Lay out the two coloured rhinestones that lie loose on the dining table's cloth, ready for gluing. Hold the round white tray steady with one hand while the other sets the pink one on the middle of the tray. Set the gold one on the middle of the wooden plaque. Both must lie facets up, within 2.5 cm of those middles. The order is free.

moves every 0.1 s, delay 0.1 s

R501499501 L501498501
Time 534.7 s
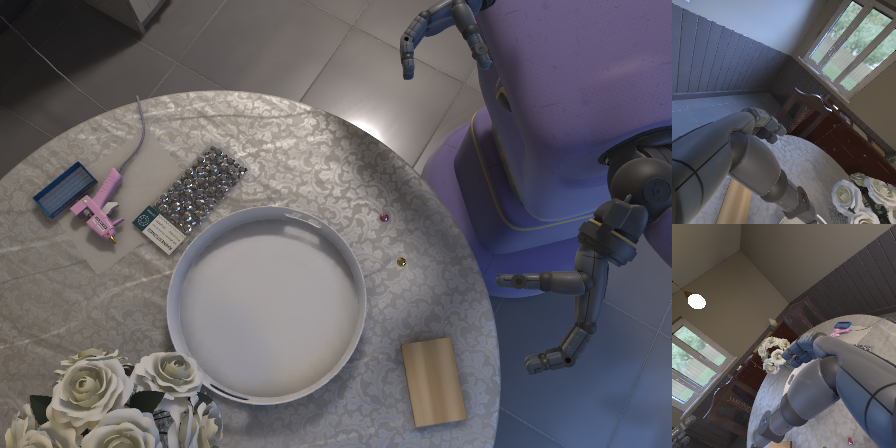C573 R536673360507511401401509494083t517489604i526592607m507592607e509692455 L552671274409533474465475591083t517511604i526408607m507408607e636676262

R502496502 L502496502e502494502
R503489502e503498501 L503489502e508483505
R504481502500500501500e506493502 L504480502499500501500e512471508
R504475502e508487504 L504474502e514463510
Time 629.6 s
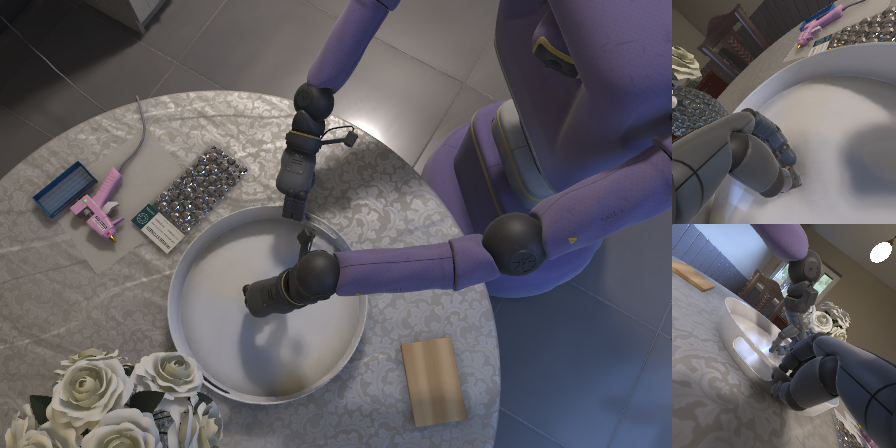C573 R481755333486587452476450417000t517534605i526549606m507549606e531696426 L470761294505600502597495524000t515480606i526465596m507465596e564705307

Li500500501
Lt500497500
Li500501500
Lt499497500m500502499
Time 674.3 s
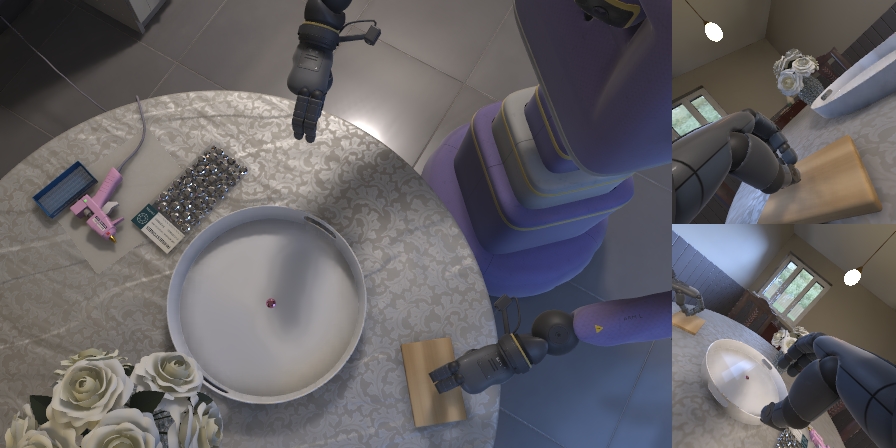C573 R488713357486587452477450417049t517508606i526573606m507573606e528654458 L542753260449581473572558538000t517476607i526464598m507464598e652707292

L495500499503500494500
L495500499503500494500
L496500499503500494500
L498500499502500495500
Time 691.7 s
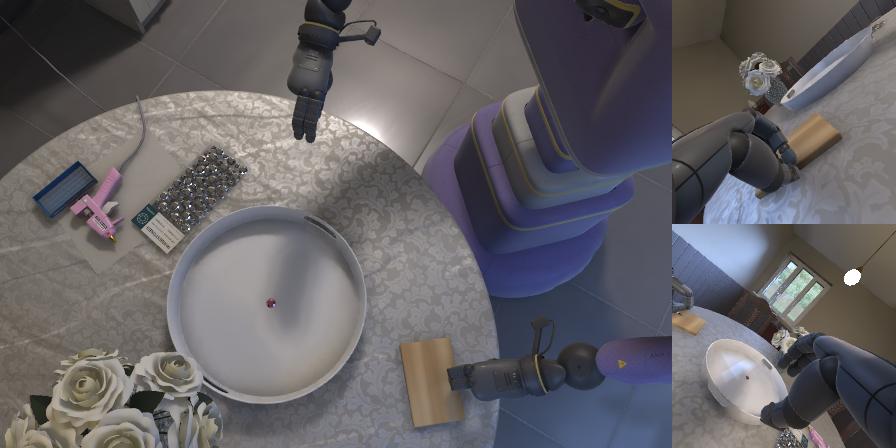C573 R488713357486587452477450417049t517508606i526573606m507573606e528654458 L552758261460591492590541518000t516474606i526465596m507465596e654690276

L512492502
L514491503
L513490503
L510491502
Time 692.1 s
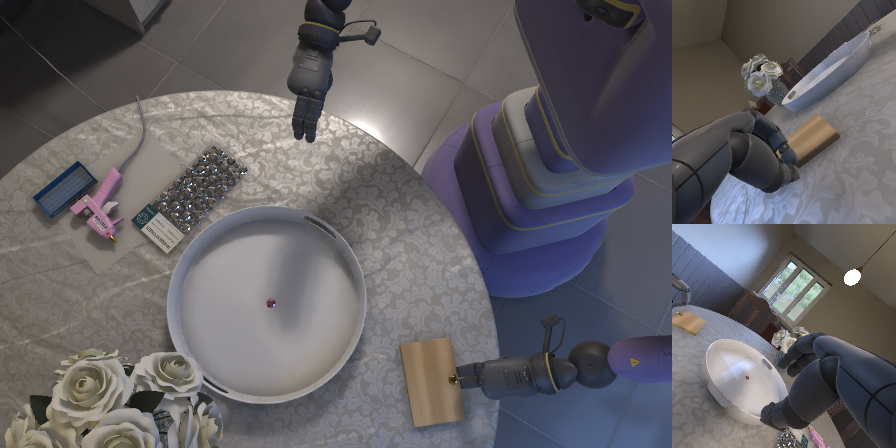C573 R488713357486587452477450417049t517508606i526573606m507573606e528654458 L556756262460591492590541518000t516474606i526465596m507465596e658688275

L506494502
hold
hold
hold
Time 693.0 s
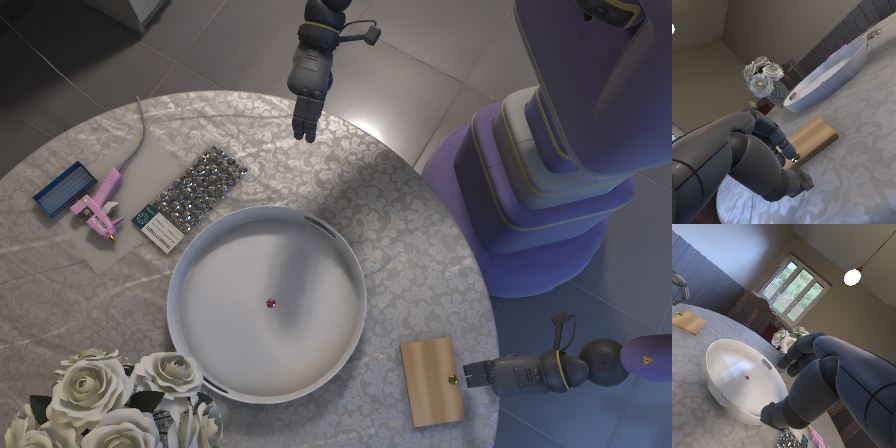C573 R488713357486587452477450417049t517508606i526573606m507573606e528654458 L559754262460591492590541518026t527493606i526452604m507452604e661686275

Lt510512496
Lt510511495
Lt510508496
Lt511503496
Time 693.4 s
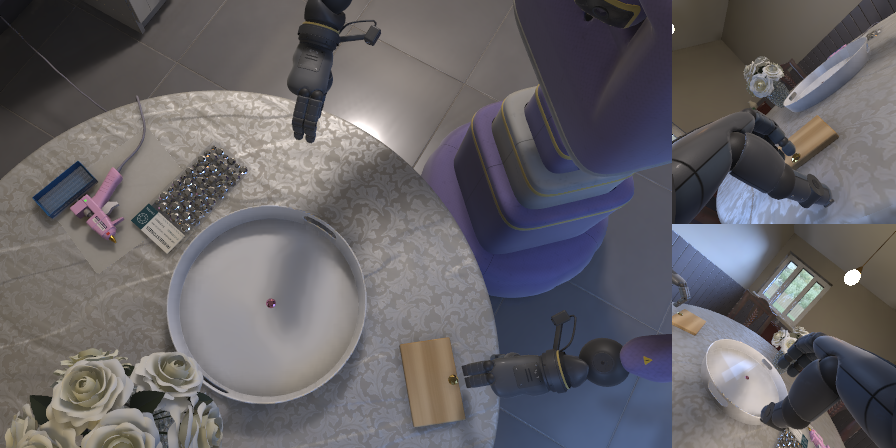C573 R488713357486587452477450417049t517508606i526573606m507573606e528654458 L559754262460591492590541518046t539509603i526447606m507447606e661686275

Lt511501496
Lt512499496
Lt511499496
Lt511499495
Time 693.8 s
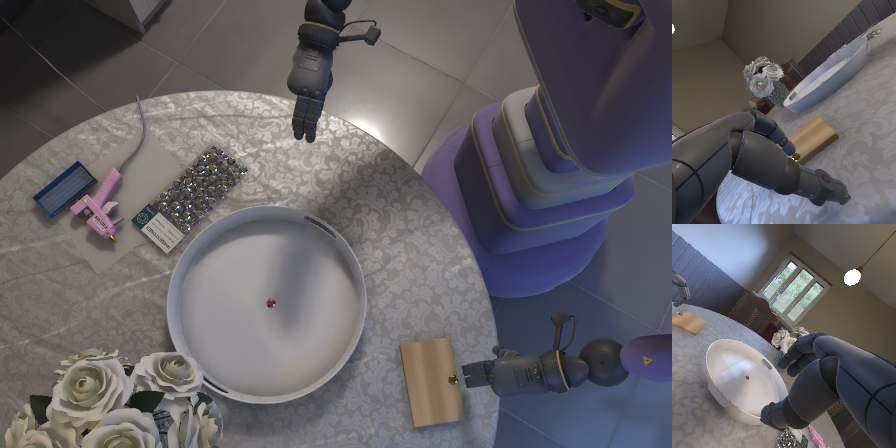C573 R488713357486587452477450417049t517508606i526573606m507573606e528654458 L559754262460591492590541518049t552512598i526447606m507447606e661686275

L501499500t511498494
L501500500t511498494
L500501501t509499495
L500501501t508499495
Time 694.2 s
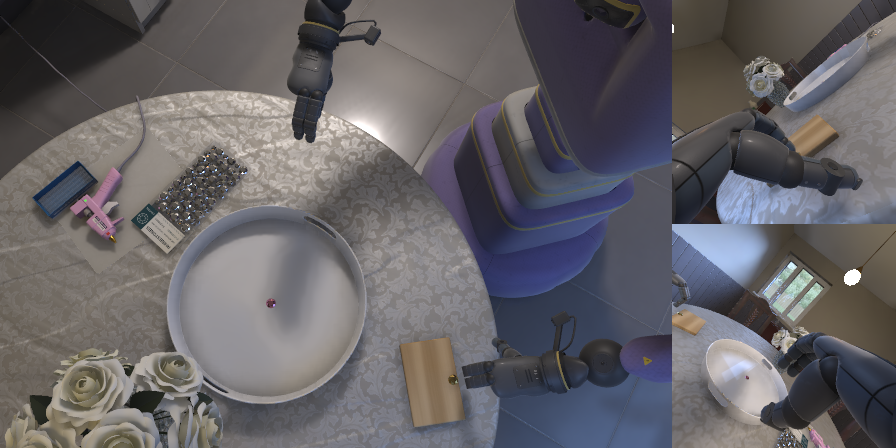C573 R488713357486587452477450417049t517508606i526573606m507573606e528654458 L559754262460591492590541518047t566510592i526447606m507447606e661686275

L500501501t509498494
L500501501t510497493
L500502500t509497493
L500502500t510496492
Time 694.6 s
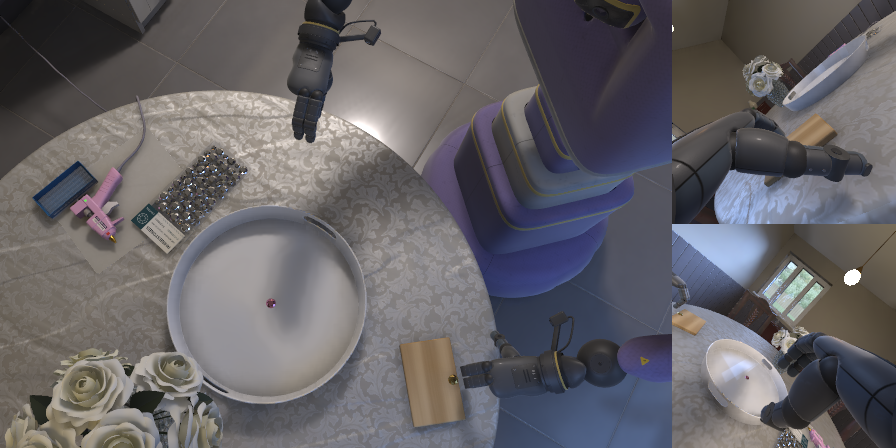C573 R488713357486587452477450417049t517508606i526573606m507573606e528654458 L558755262460591492590541517046t578508585i526447606m507447606e660687276

Lt509496491
Lt509496491
Lt508496491
Lt506497492
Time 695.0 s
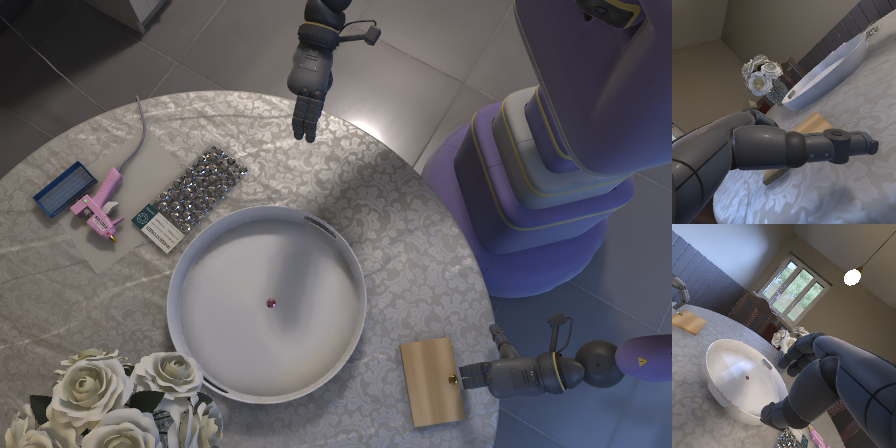C573 R488713357486587452477450417049t517508606i526573606m507573606e528654458 L558756262460591492590541518041t589503574i526447606m507447606e660688276

L500499501t507495490
L500502501t507495489
L500505501t506496490
L500505501t505496490
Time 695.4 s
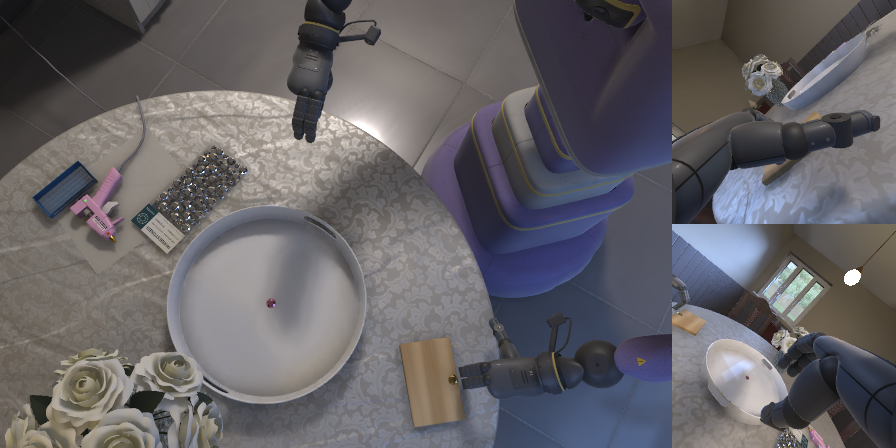C573 R488713357486587452477450417049t517508606i526573606m507573606e528654458 L558757262460591492590541518036t597499564i526447606m507447606e660689277

L499503501t505495490
L497502501t505494488
L496500500t504494487
L496499500t504494487
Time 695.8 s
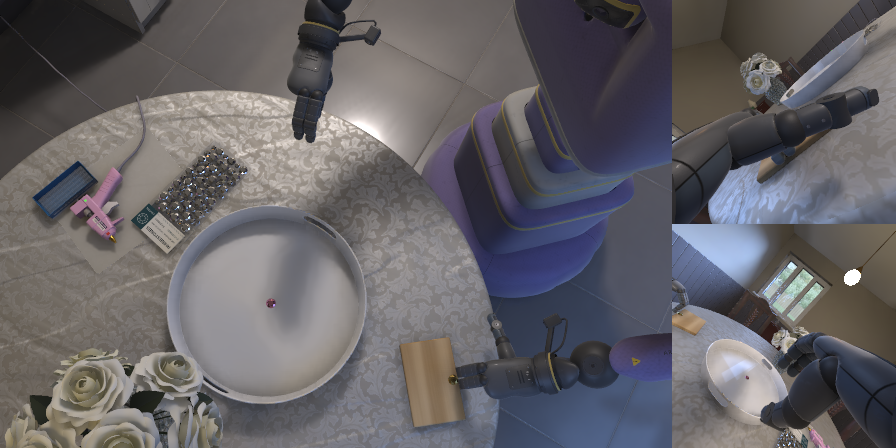C573 R488713357486587452477450417049t517508606i526573606m507573606e528654458 L557759262460591492590541518030t605492549i526447606m507447606e658691278

L496498500t503495489
L495498500i500499500m500499500
L495498500
L495498500t500499500
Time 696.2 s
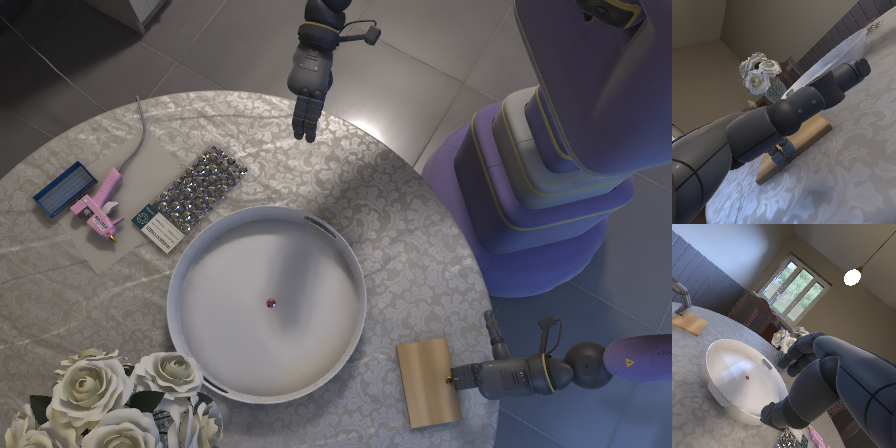C573 R488713357486587452477450417049t517508606i526573606m507573606e528654458 L555759261460591492590541518024t608486536i526447606m507447606e656691277

L495498500i500499501m500499501
hold
hold
hold
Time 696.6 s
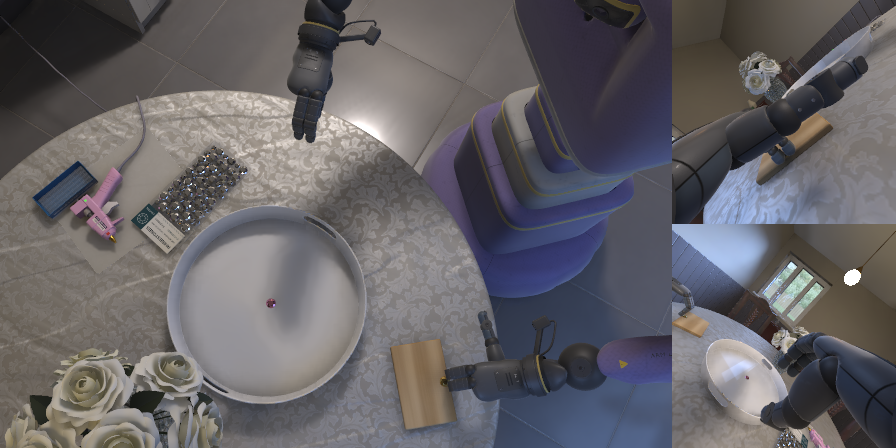C573 R488713357486587452477450417049t517508606i526573606m507573606e528654458 L553759261460591492590541518023t608485535i526446607m507446607e654691277

Li500501500m500501500
Li500502499m500502499
L501498501i500503498m500503498
L500498501
L499497501i500500499m500500499
L498498501i500499501m500499501
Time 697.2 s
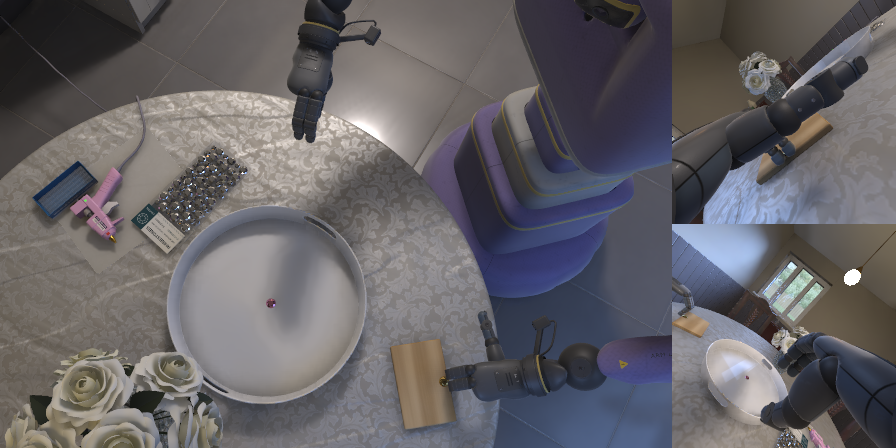C573 R488713357486587452477450417049t517508606i526573606m507573606e528654458 L553759261460591492590541518021t608485535i526448606m507448606e654691277

L497498501i500498501m500498501
hold
L500498500
hold
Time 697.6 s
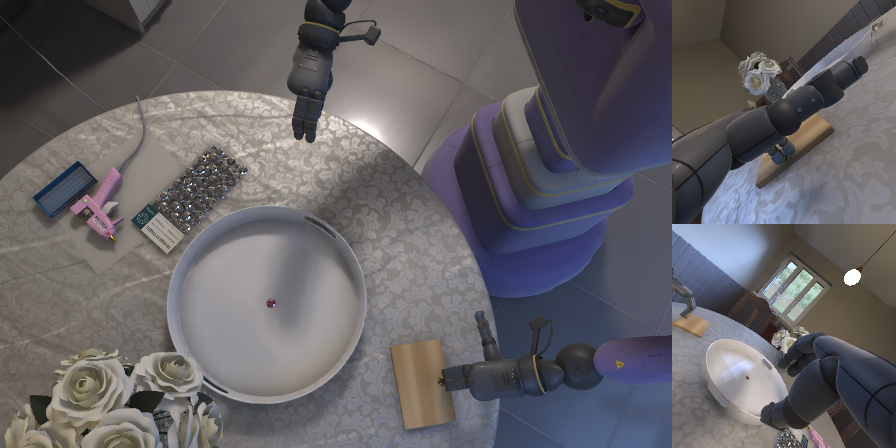C573 R488713357486587452477450417049t517508606i526573606m507573606e528654458 L552759261460591492590541518022t608485535i526447606m507447606e653691276

hold
L499498501
L497497501
L496497501
L495498500
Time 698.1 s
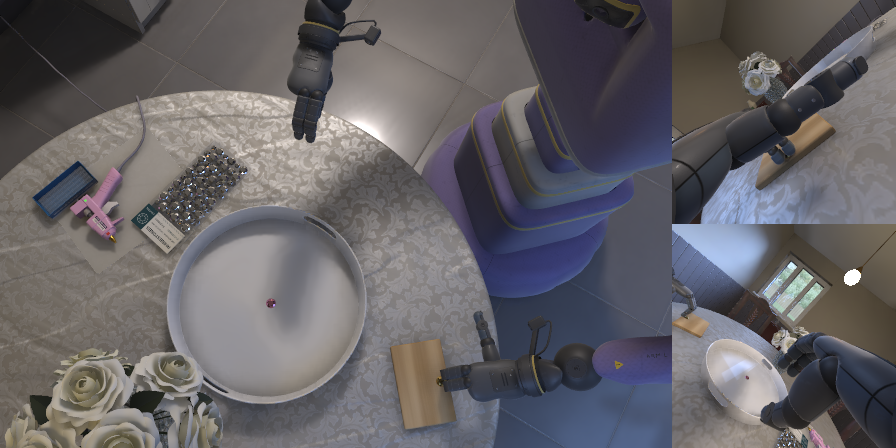C573 R488713357486587452477450417049t517508606i526573606m507573606e528654458 L551759261460591492589541518023t608485535i526446606m507446606e652691276

L494498500
L494498501
L494498501
L494499500
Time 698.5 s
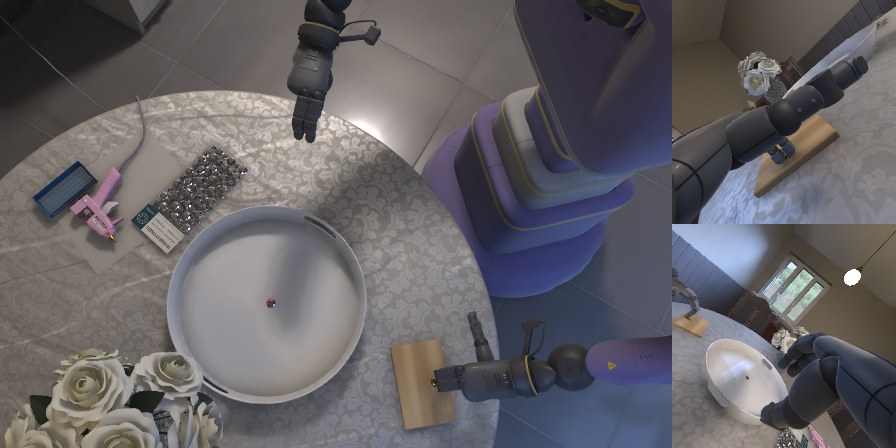C573 R488713357486587452477450417049t517508606i526573606m507573606e528654458 L548759260460591492589541518023t608485535i526446606m507446606e650691275

L494498500
L494498501
L495498501
L497499501
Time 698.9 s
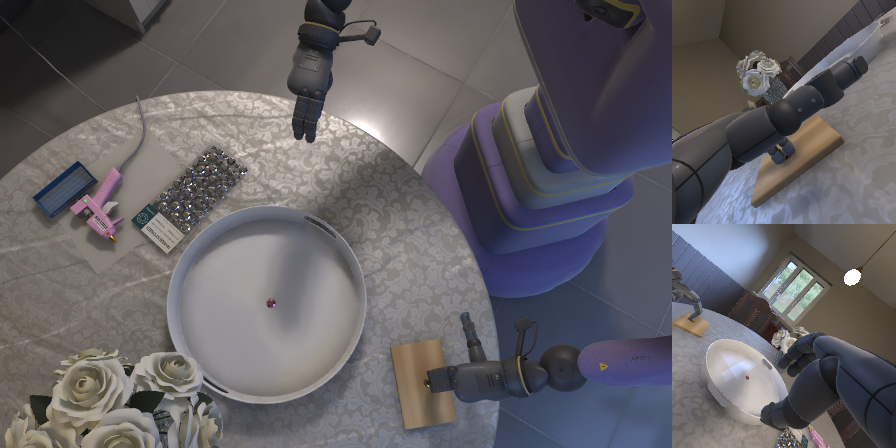C573 R488713357486587452477450417049t517508606i526573606m507573606e528654458 L545759260460591492589541518023t608485535i526446606m507446606e647691275

hold
L500498501
hold
hold
L505497501t497505514i500486501m500486501
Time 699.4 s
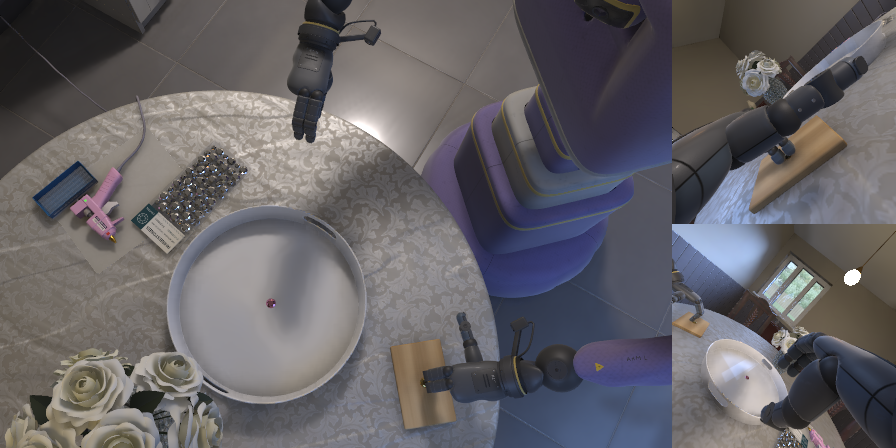C573 R488713357486587452477450417049t517508606i526573606m507573606e528654458 L544759260460591492589541518023t608485535i526446606m507446606e646691275

L509495502t482512538i500481500m500481500
L513491503t461514555
L516484503t438507553
L518471503500500502500t428498535i500497500m500497500e518476488
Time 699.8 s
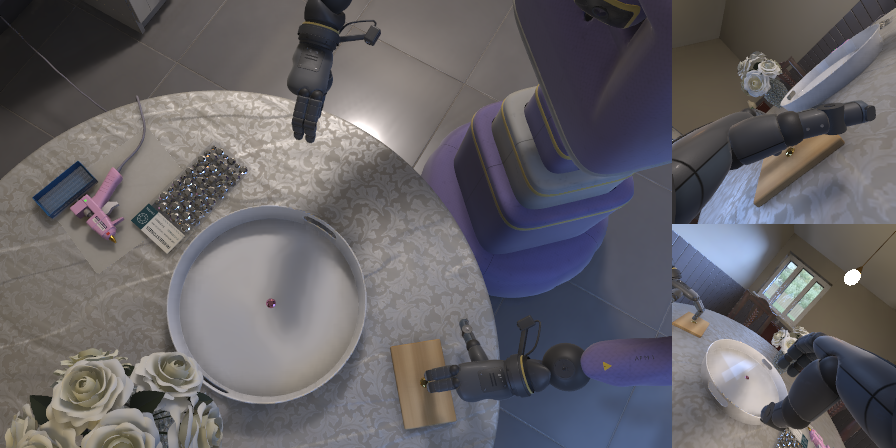C573 R488713357486587452477450417049t517508606i526573606m507573606e528654458 L547757260460591491590541518051t593497571i526430607m507430607e649689274

L518459503500500503500t444494515e521468486
L518455503500500504500t469494503e523467489
L518456502499500504500t492497499e520465490
L516461502499500503500t496498500e515465491
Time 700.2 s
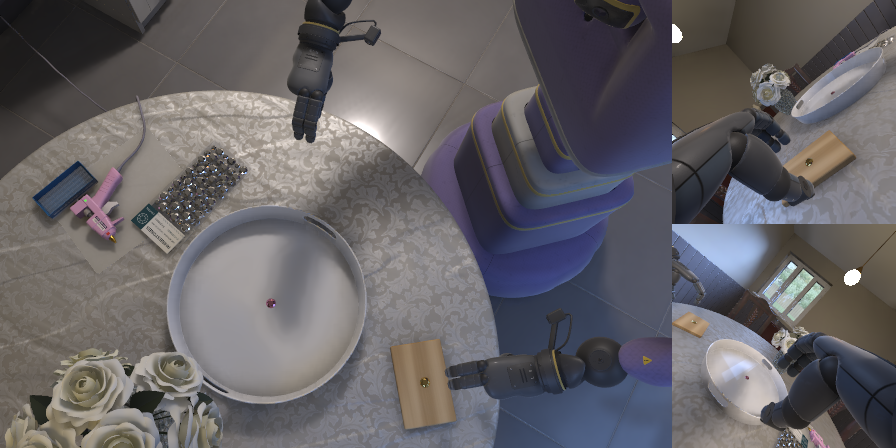C573 R488713357486587452477450417049t517508606i526573606m507573606e528654458 L554742262456590492588544518051t520494606i526427607m507427607e659677269

L513465503499500502500t498499500e516473496
L513467503499500502500e518482501
L514467502499500503500e521485504
L513469502e518488505
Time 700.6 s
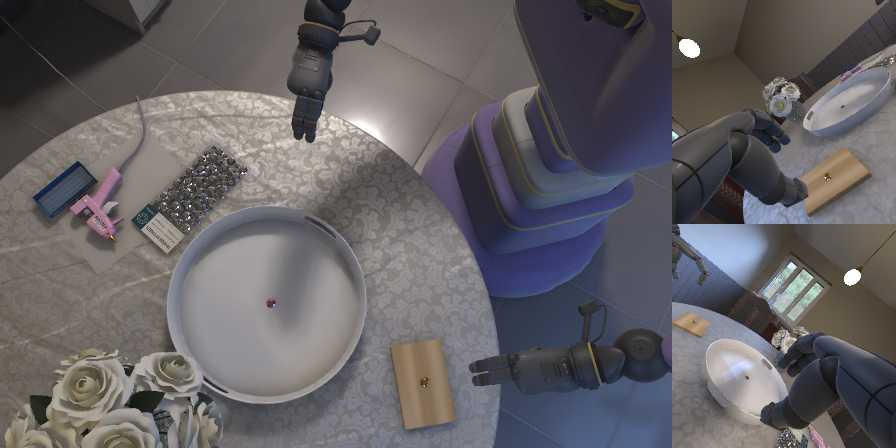C573 R488713357486587452477450417049t517508606i526573606m507573606e528654458 L560727263453588491586548517050t517493606i526427607m507427607e667665268

L508481501e510493503
Le502497500
L500498500
hold
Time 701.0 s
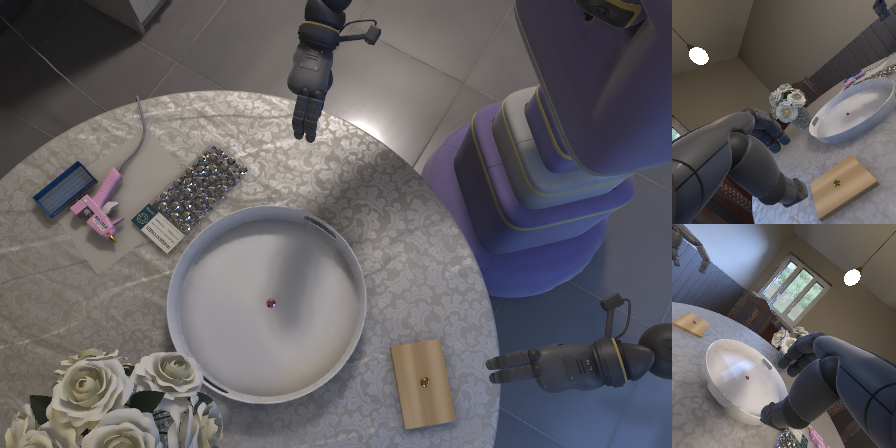C573 R488713357486587452477450417049t517508606i526573606m507573606e528654458 L563719264451587491585550516050t517492606i526427607m507427607e672661269

hold
hold
hold
hold
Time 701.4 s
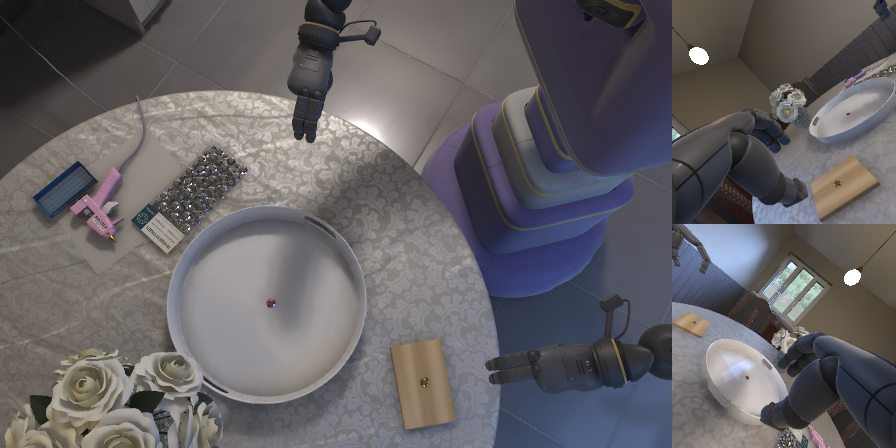C573 R488713357486587452477450417049t517508606i526573606m507573606e528654458 L563719263451587490585550516050t517492606i526427607m507427607e672661269

hold
hold
hold
hold
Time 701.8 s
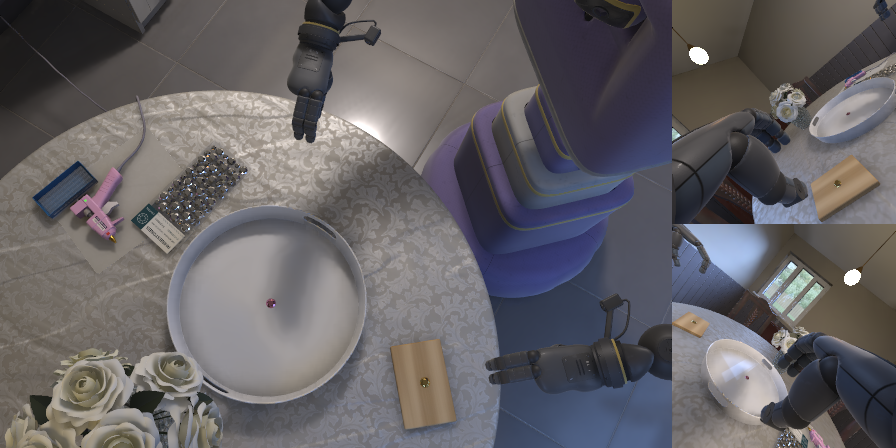C573 R488713357486587452477450417049t517508606i526573606m507573606e528654458 L563719263451587490585550517050t517492606i526427607m507427607e672661269

done
